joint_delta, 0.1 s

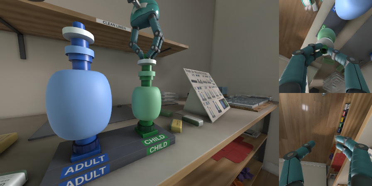R joints 113 101 -79 121 103 -85 -11, 431 -337 127, 0 0 -100, 55 84 0, 56, tips 0 -37 146, 12 36 147, -12 36 147. L joints 139 60 -78 98 -62 96 145, 471 83 270, -2 -6 -100, 27 96 -7, 10, tips 0 12 143, 12 -15 146, -12 -15 146. Torso joints 360. Base. Camera 181 24 185, 96 26 -11, 26 -97 0

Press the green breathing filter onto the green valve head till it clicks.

R499500500500500500500501t500500500i500500500m500500500 L498500499502498498501499t500501500i500499500m500499500 B500500500
